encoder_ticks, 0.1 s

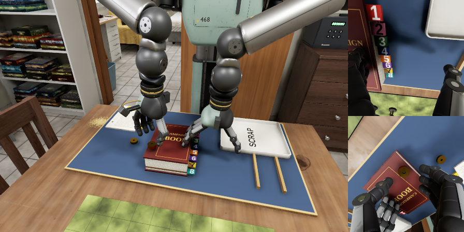R joints 104 27 -118 96 -72 10 -72, 533 -178 120, -4 -7 -100, -65 -76 8, 51, tips 0 -35 145, 23 34 147, 0 34 147, -23 34 147. L joints 98 11 -117 95 -59 6 81, 497 2 73, 0 -8 -100, 5 100 -8, 126, tips 0 85 140, 23 -84 141, 0 -83 142, -23 -83 141. Torso joints 715. Base. Camera 1013 -24 506, -83 -15 -54, -17 99 -1
3228,2361,707,3143,1229,2166,1225,51,0,-35,145,23,34,147,0,34,147,-23,34,147,3164,2167,716,3129,1371,2116,2974,126,0,85,140,23,-84,141,0,-83,142,-23,-83,141,715,0,0,2048

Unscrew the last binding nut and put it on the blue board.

3228,2358,703,3138,1235,2162,1203,42,0,-29,145,23,28,147,0,28,147,-23,28,147,3164,2160,714,3124,1366,2117,2975,126,0,84,140,23,-82,142,0,-81,143,-23,-83,142,715,0,0,2048
